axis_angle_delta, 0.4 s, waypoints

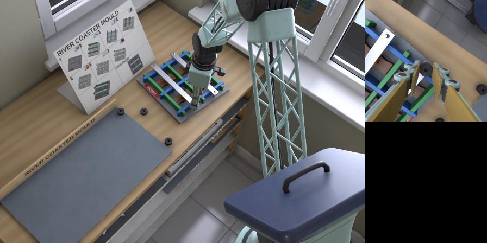R 611 -348 884, 0 0 -100, -41 91 0, 28. Camera 72 567 2289, 30 -47 -83, -76 -65 9

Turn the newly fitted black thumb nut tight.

position: 0.0 0.0 0.0; rotation: 0.00 0.00 -1.00 38.1; gripper: 2.1
